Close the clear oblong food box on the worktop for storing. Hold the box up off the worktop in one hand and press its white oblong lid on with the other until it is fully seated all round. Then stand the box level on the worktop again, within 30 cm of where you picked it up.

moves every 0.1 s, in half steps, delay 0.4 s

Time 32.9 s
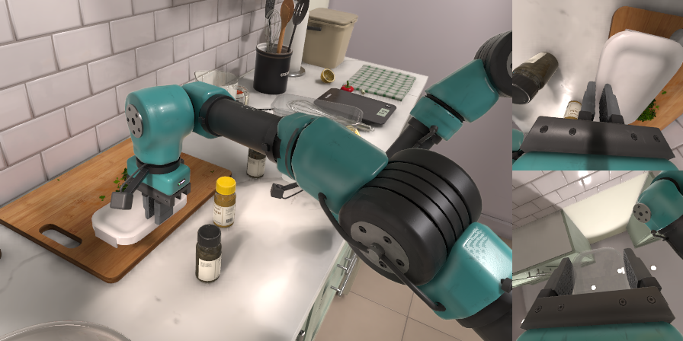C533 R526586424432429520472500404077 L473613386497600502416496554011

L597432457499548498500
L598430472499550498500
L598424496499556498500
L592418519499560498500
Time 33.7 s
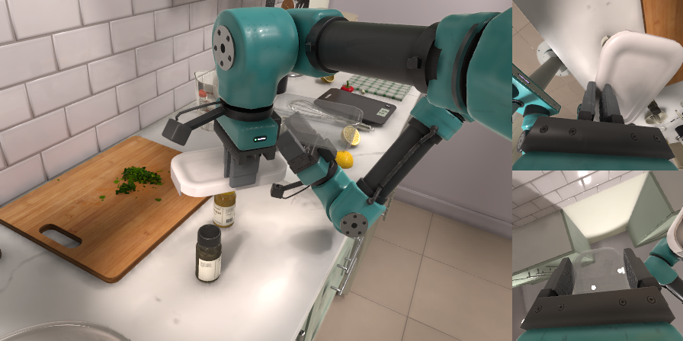C533 R526586424432429520472500404077 L507582371500600503463497593011

L549462600500542500500
L547482600501538497500
L535508581501528497500
L525524559500518500500
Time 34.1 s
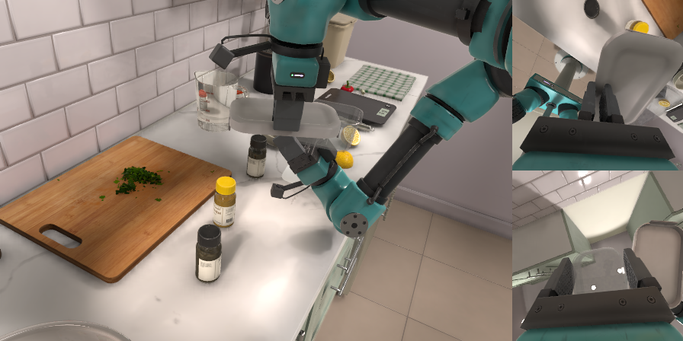C533 R526586424432429520472499404077 L522566386501600502503498600011

L512528534500510500500
L505524515
L499514503
hold
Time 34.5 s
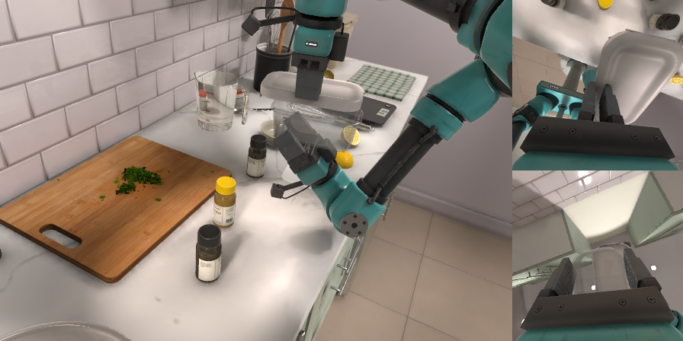C533 R526586424432429520472499404077 L531564405503600501528498596011

hold
hold
L503506501507500492500
L504514500515500486500
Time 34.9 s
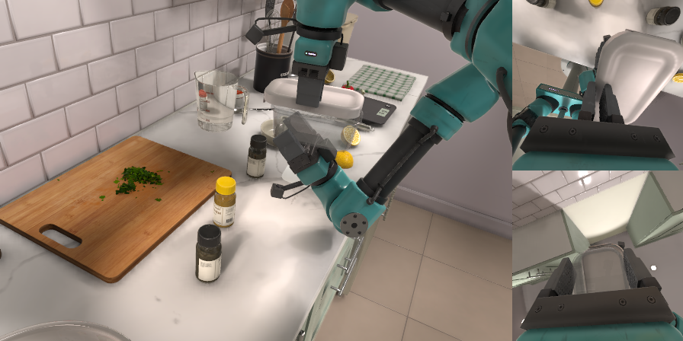C533 R526586424432429520472500404077 L532568409503600501530498595011

L506518499515500486500
L509516500510500493500
L511512499507500501500
L512508496503500505500
L511506504499500507500
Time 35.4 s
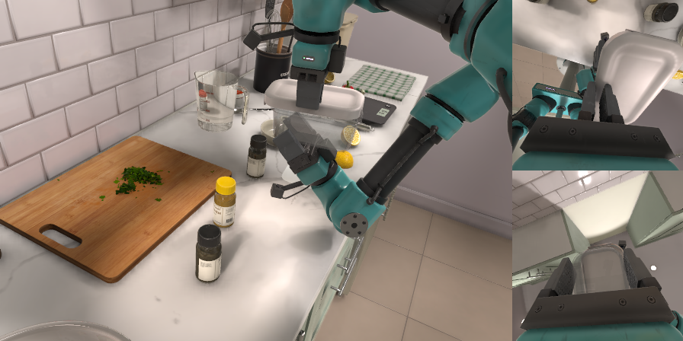C533 R526586424432429520472500404077 L532570408509599508530490595011

L507504510495500509500
L503502510490500507500
L499502507485502505500
L499504503488502504500
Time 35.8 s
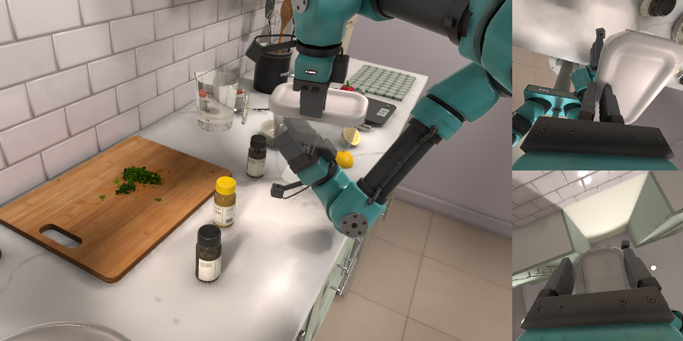C533 R526586424432429520472499404077 L535572408508599512530486594011

L500506500492502502500
L499504498
L500504500
hold
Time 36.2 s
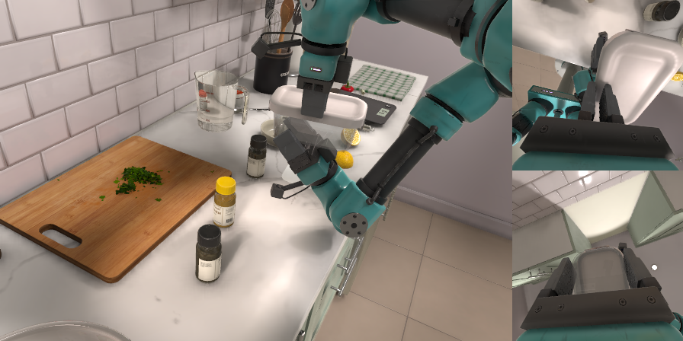C533 R526586424432429521472499404077 L535573410503600505530495595011

hold
L501502502502500499525
hold
L500502500500500500500
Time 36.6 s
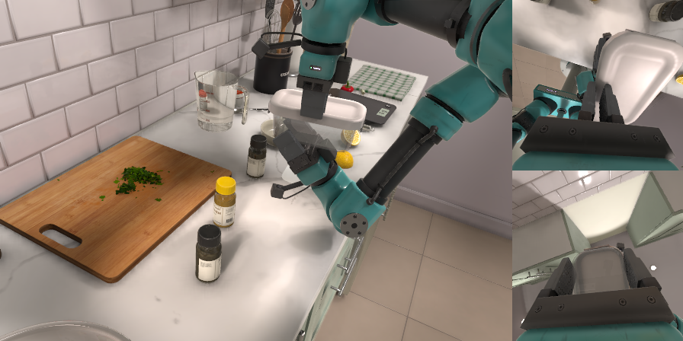C533 R526586424432429520472500404077 L535573409502600501531499595011

hold
hold
hold
L500498500
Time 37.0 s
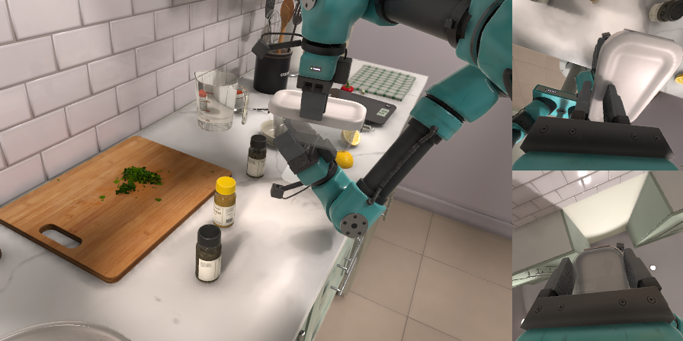C533 R526586424432429520472500404077 L535573410502600501531498595027

L500488500498500501500
L500476500496500502500
L502474508496498502500
L504480518496498502500
L511492537
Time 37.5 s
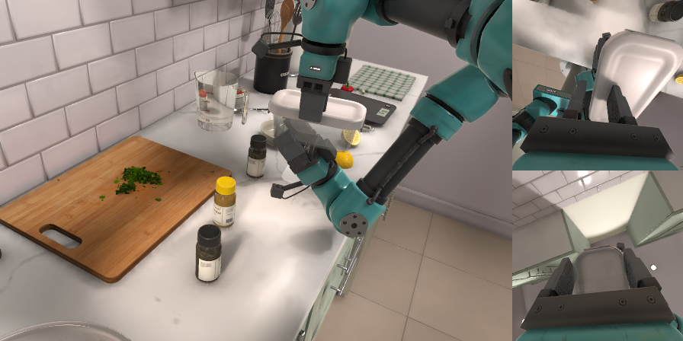C533 R526586424432429520472499404077 L535573409502600501530498595036

L517504548
L513518540
L508524525
L504524512
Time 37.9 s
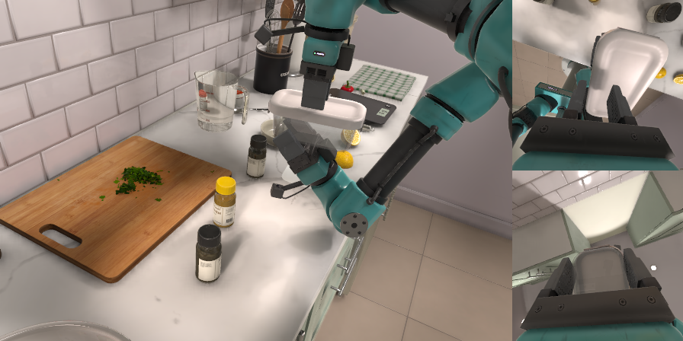C533 R526586424432429520472500404077 L535568412501600499530501596036

L502520504500500500522
hold
hold
hold
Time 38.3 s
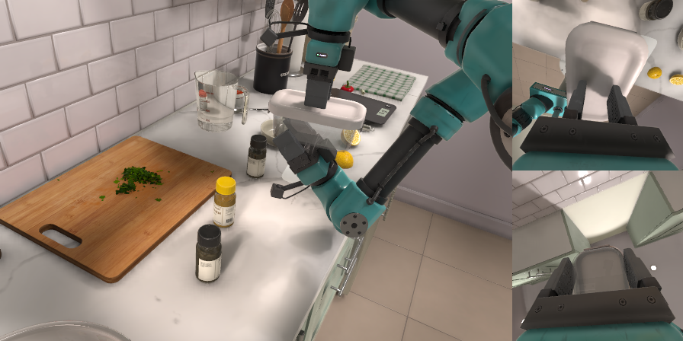C533 R526586424432429520472499404077 L538573420501600498530501595036

L500504500
hold
hold
hold
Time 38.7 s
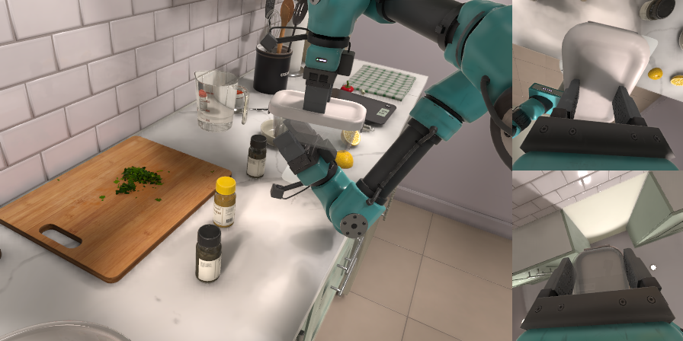C533 R526586424432429520472500404077 L538574420501600498530502595056

R500492500 L500506500
R498486501 L500510500
R498480501 L500518500
R498476501 L500528500
R498470501 L500536500
R498466501 L498542501
R497466504
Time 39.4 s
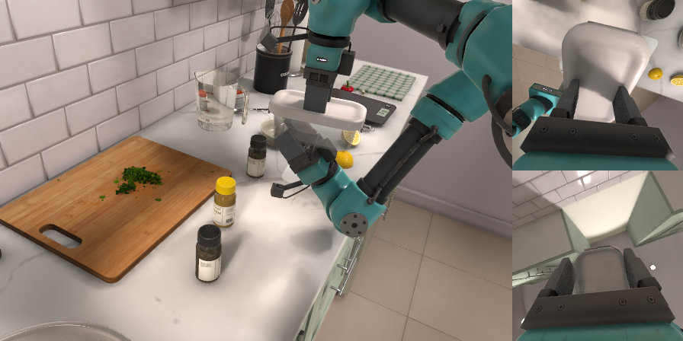C533 R526586424432429520472500404077 L538573420500600499530501596056

R497464504 L497544504
hold
hold
hold
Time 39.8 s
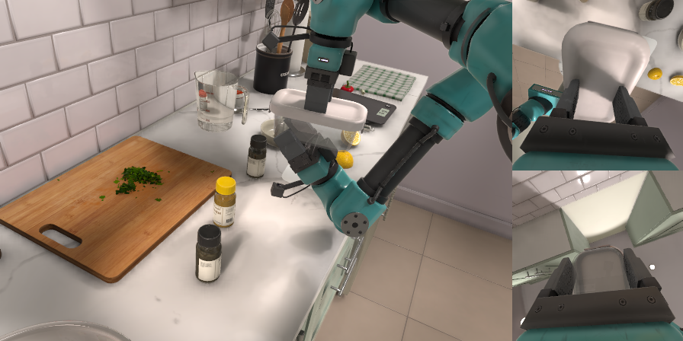C533 R526585424433429519472500404077 L538573419499600499530501596056

R496474502 L496538502
R496482502 L496530502
R498490501 L497520504
R498498501 L499510503
R498502501 L498504501
R500504500 L498500501
R500504500
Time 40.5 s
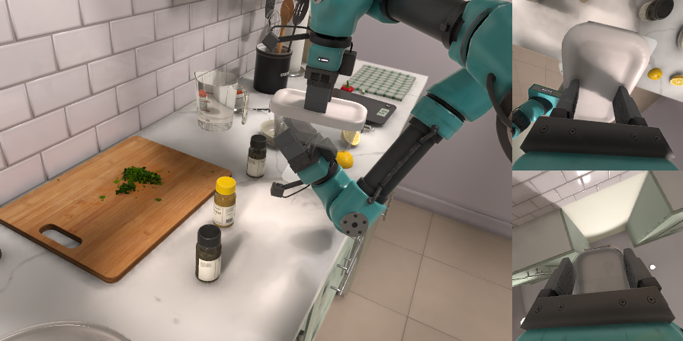C533 R526585424432429520472500404077 L538573419500600499530501596056

hold
hold
L500498500500500500500
hold
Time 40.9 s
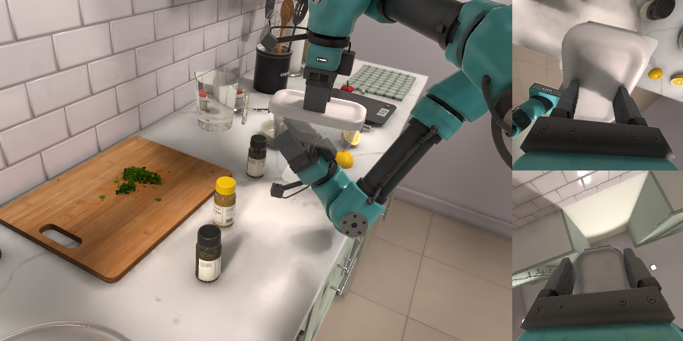C533 R526586424432429520472500404077 L538574420501600498530502595056

R500504500
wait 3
R500504500500500500517
hold
hold
R500498500
R500500500
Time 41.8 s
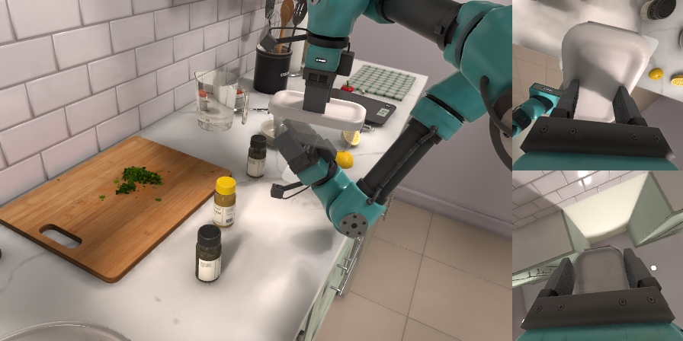C533 R526586424432429520472499404077 L538574420501600498530502595056

R500504500
R500506500
hold
hold
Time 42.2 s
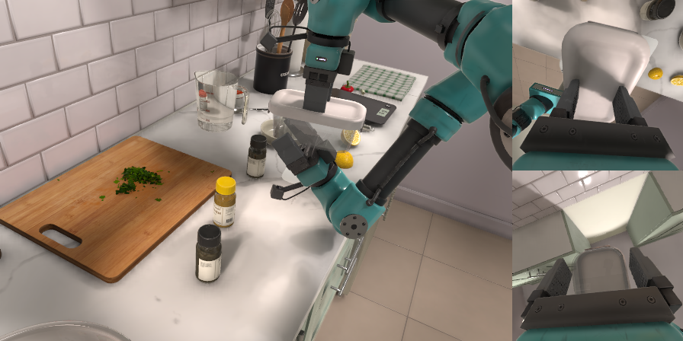C533 R526587424432429520472499404094 L538573420501600498530502596056

hold
hold
hold
R500498500
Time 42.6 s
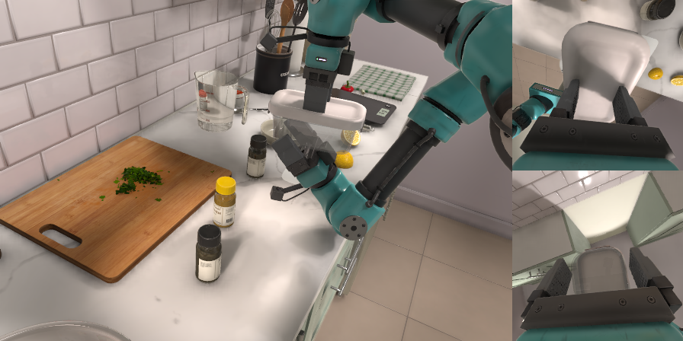C533 R526588424432429520472499404094 L538573420501600498530502595056

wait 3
R498500501500500500491
hold
hold
R500498500500500500491
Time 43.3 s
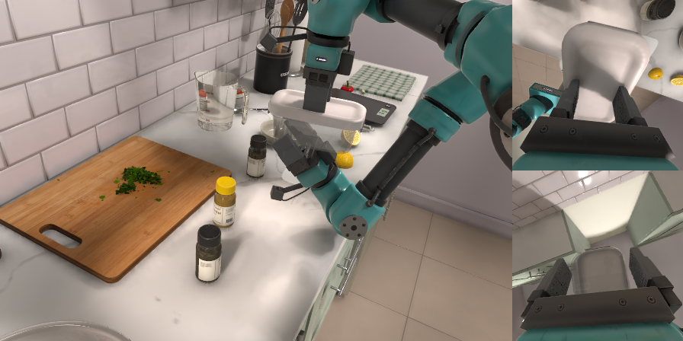C533 R526587424432429520472499404094 L538573420501600498530502596056

hold
R500500500500500500491
hold
R500500500499500498491
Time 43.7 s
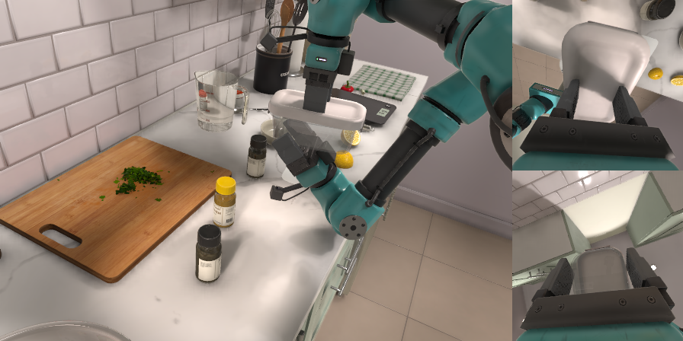C533 R526587424432429520472499404079 L538573420501600498530502595056

L500498500
R500498500500500500500 L500496500
R500496500
R500494500 L500500500
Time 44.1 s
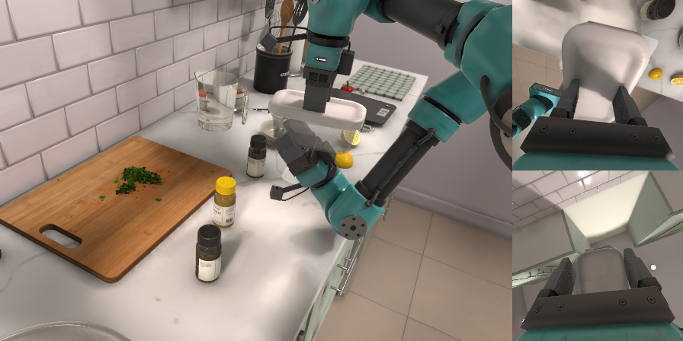C533 R526587424432429520472499404078 L538573420501600498530502595056

R500494500 L500504500
hold
R500494500 L501506502
hold
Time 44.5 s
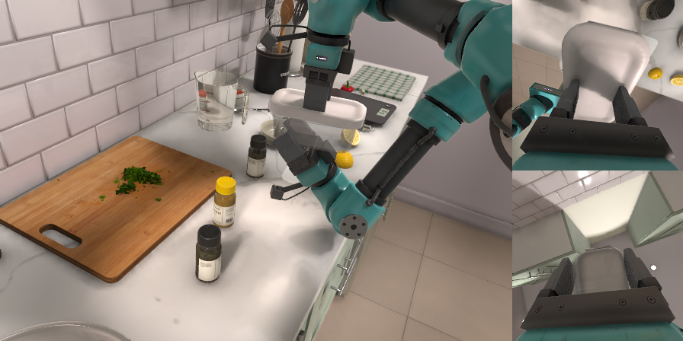C533 R526587424432429520472499404077 L538573420501600498530502595056

hold
hold
L498502501
L495500503
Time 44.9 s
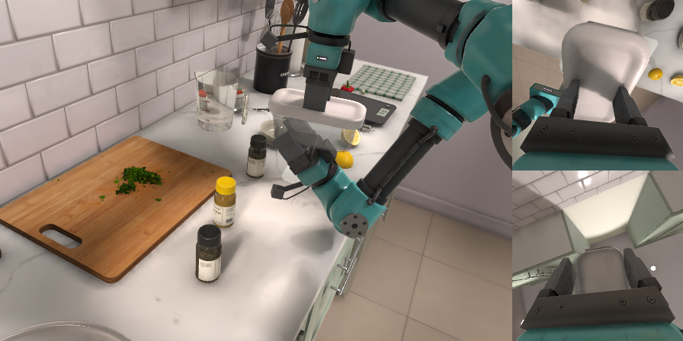C533 R526586424432430520472500404077 L538573420500600498530502596056

L495500503
L495502503
L496504502500500496500
L496506502499500494500
L498506501500500496500
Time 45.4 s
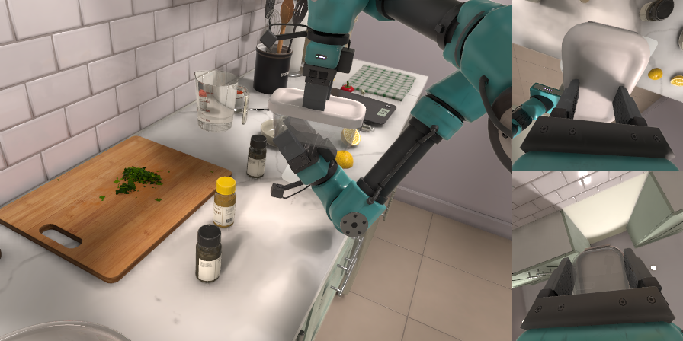C533 R526586424432429520472499404077 L537573420501600498530502595056

L500506500
L500504500
hold
hold
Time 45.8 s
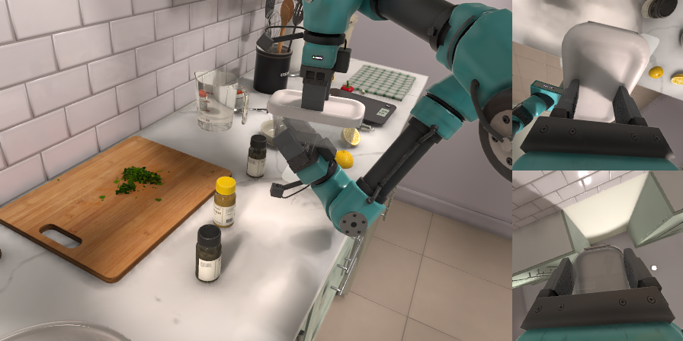C533 R526586424432429520472499404077 L537573420505600497530502595056

R500496500 L500506500
R500494500 L502508499
R500490500 L502512499
R497488499 L500514500
L498516501
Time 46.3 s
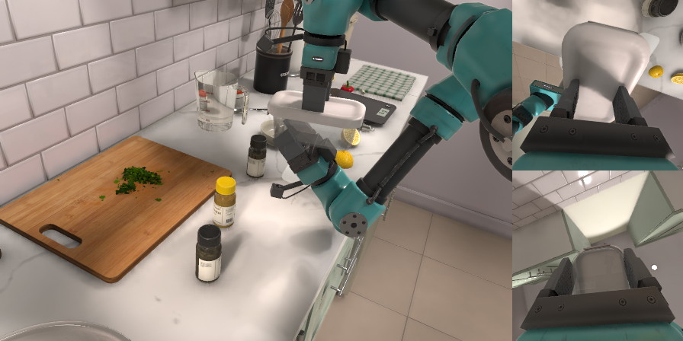C533 R526586424432429520472499404077 L538574420505600497530501595056

R498490501
hold
hold
R498494501 L498512501
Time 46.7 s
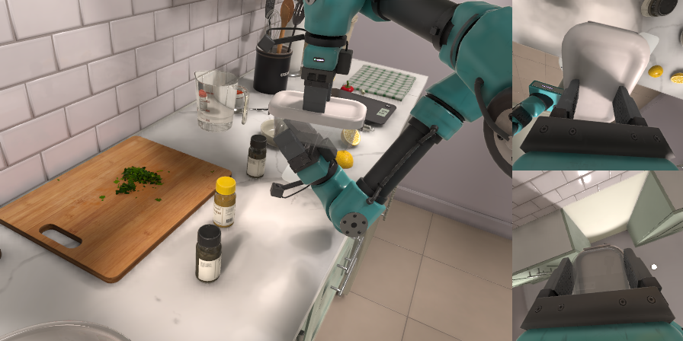C533 R526585424433429520472499404077 L538573420504600498530501595056

R498498501 L498506501
R500502500 L498504501
R499506498 L500500500
R499506498
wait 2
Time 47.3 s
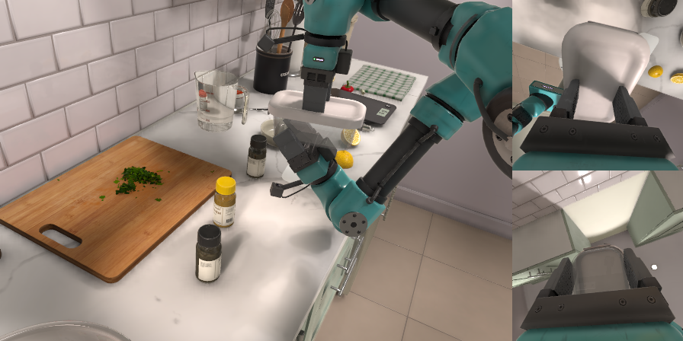C533 R526585424433429520472499404077 L538573420504600498530501595056

R500504500502500499517
hold
hold
hold
hold
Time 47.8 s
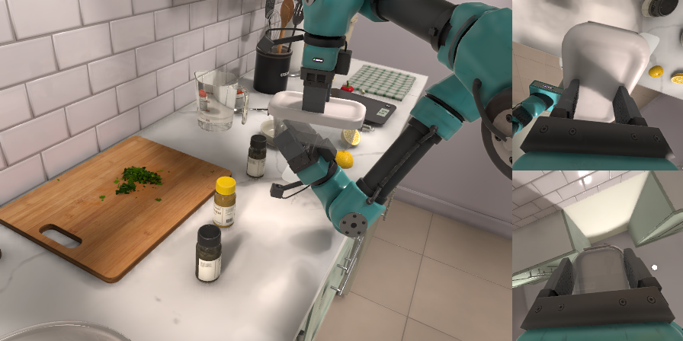C533 R526586424433429520472499404077 L538574420505600497530501596056

R500504500
R500508500
hold
hold
hold
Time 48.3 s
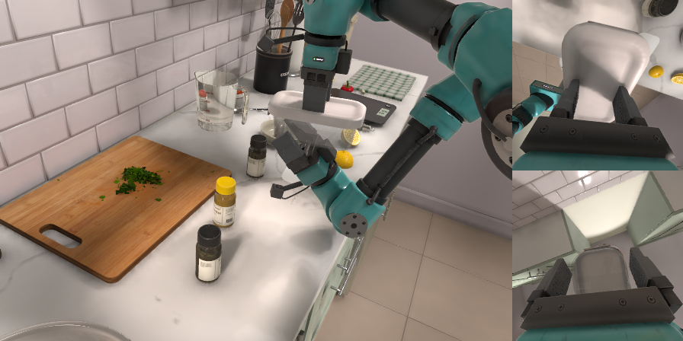C533 R526586424432429520472499404094 L538574420504600497530501595056

L498480501
L497460495500498500500
L497448466499486503500
L492450435499470503500
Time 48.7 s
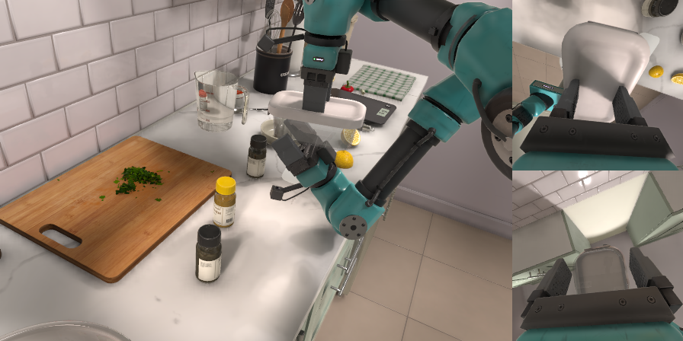C533 R526587424432429520472499404094 L538574420504600497530501595056

L486472409499458503500
L479502399497452504500
L473526395498448505500
L464548395500442504500
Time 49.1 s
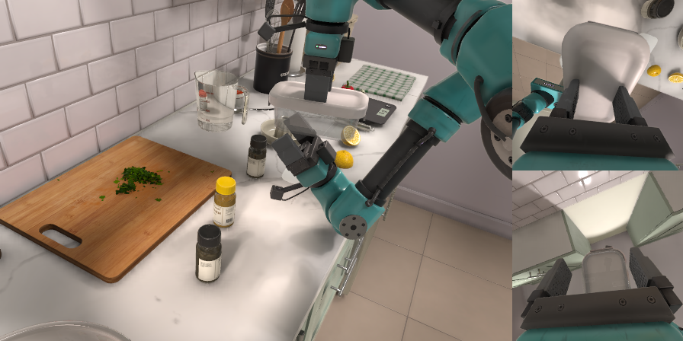C533 R526587424432429520472499404094 L537565415503600497523502597056

L454566398499442503500
L452580412499446503500
L449590423502450504500
L447596428501456502500
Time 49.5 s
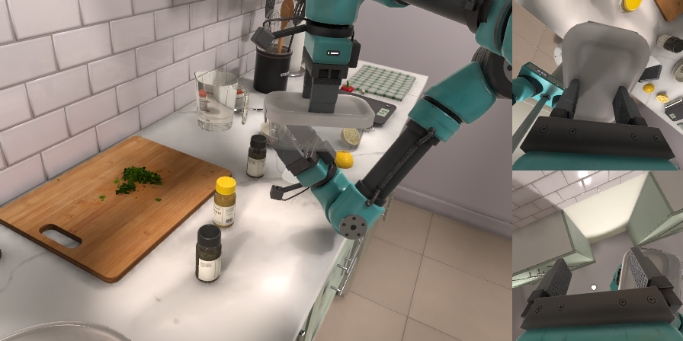C533 R526587424432429520472499404094 L532567393501600497485503599056

L450600435501462502500
L454604438501464502500
L460604442500470500500
L465604448500476500500
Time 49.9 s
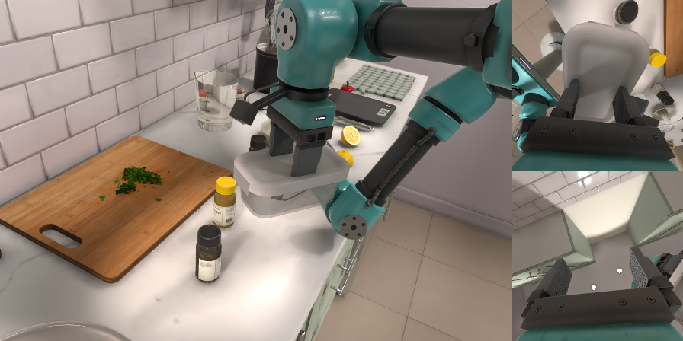C533 R526587424432429520472499404094 L521586374500600499448501585056

L475594459503482501500
L487578473502488499500
L496558487500494500500
L498538496
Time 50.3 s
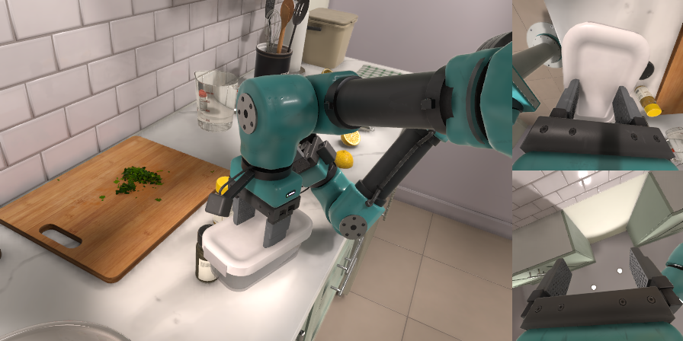C533 R526587424432429520472499404094 L512608361500600499428501570056

L499518498
hold
hold
L500506500500500500491
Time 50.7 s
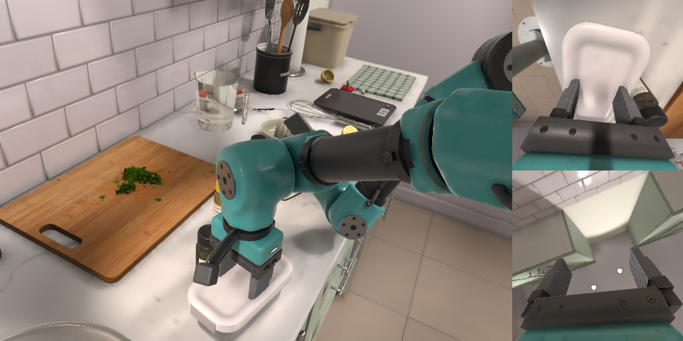C533 R526587424432429520472499404094 L509624356500600500423500564056

hold
hold
hold
L500502500
L500484500
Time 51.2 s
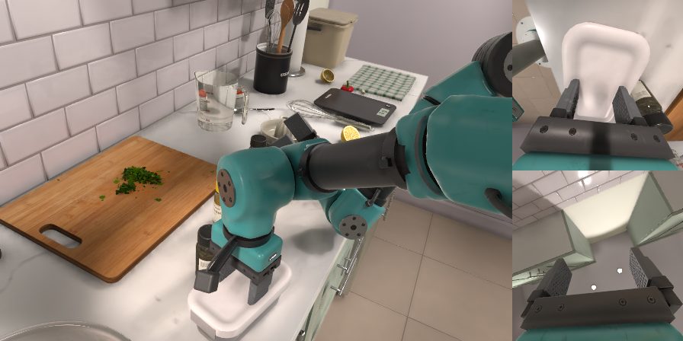C533 R526587424432429520472499404094 L509625356500600500423500564048

L502462499
L505438496
L508426494
L511436495
L511452495
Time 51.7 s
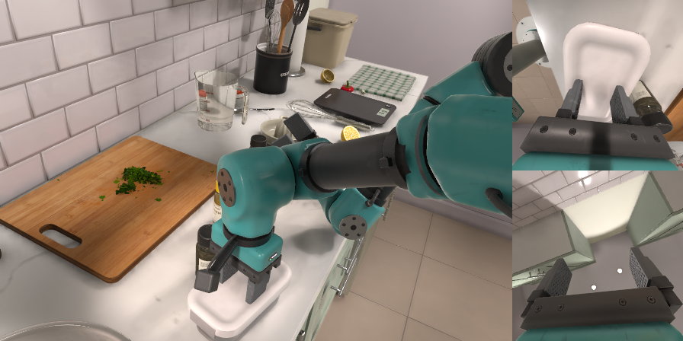C533 R526587424432429520472499404094 L509623356500600500423500564047

L507474496
hold
L500502500
hold
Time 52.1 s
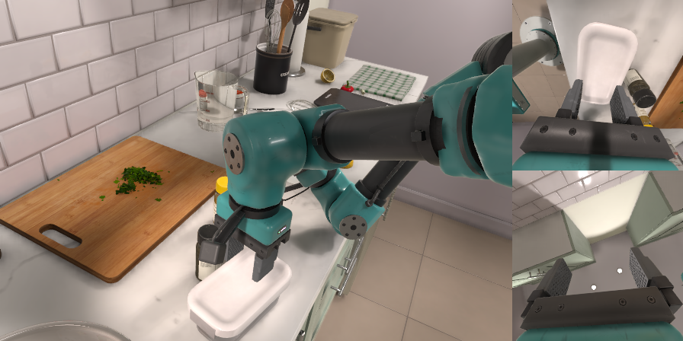C533 R526587424432429520472499404094 L511609355500600500423500564047

hold
hold
hold
hold
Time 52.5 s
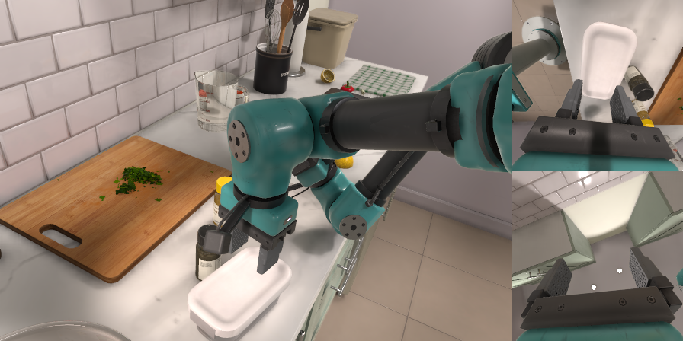C533 R526587424432429520472499404094 L511607355500600500423500564047

hold
hold
hold
hold
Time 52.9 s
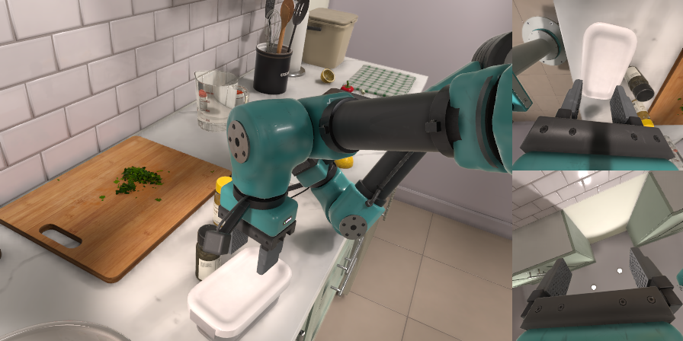C533 R526587424432429520472499404094 L511607355500600500423500564047

hold
hold
hold
hold
